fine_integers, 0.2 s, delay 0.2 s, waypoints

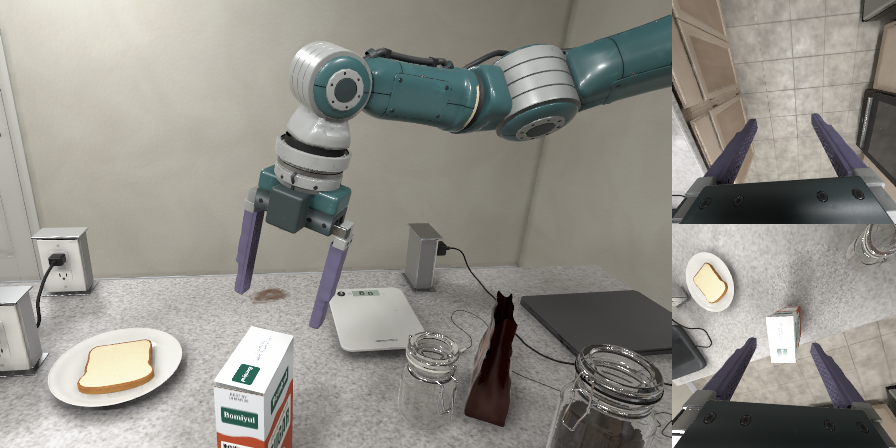R 484 -254 267, 18 -9 -98, -84 50 -20, 80. L 397 295 267, 0 0 -100, 0 100 0, 80. Camera 501 172 516, -16 -92 -36, -99 15 4
48447,-25427,26738,-15016,26191,-2625,8000,39716,29513,26670,0,31409,16,8000

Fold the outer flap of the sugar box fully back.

50486,-24655,24707,-16614,24906,-2996,8000,39709,29519,26666,-3,31415,3,8000
